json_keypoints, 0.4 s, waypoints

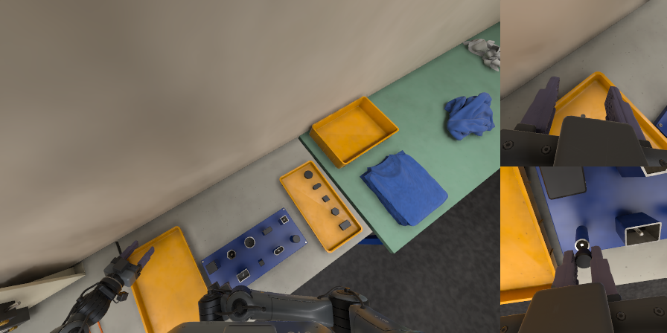R 45 102 126, 1 -1 -100, 52 -85 1, 20. L 194 406 170, 75 -25 -62, -31 -95 0, 59. Base. Head 0 69. Camera 216 0 971, 36 0 -93, 0 -100 0
{"right": {"points": [43.9, 102.8, 245.9, 34.5, 119.0, 125.7, 55.6, 84.7, 126.1]}, "left": {"points": [104.0, 435.1, 244.5, 181.4, 368.2, 170.4, 205.9, 443.0, 170.3]}, "base": [0.0, 0.0, 0.000], "head": [-0.001, 1.201]}

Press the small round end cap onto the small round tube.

{"right": {"points": [43.0, 103.9, 239.6, 38.8, 111.8, 119.6, 49.0, 94.7, 119.7]}, "left": {"points": [104.4, 435.8, 244.3, 181.2, 368.1, 170.4, 206.4, 442.7, 170.3]}, "base": [0.2, -0.1, 0.000]}
